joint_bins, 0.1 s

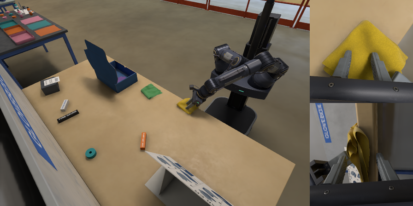R joints -45 89 -46 114 39 -86 117, 575 -148 794, 98 -9 17, 17 -1 -99, 54. L joints -22 65 8 57 -7 40 -36, 640 -144 818, 27 -49 -83, -88 -48 0, 36. Torso joints 387. Base. Camera 1384 268 1675, -51 -50 -70, -65 76 -6

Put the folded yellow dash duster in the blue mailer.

128 127 128 129 128 127 128 55 128 128 128 128 128 128 128 82 128 128 128 128
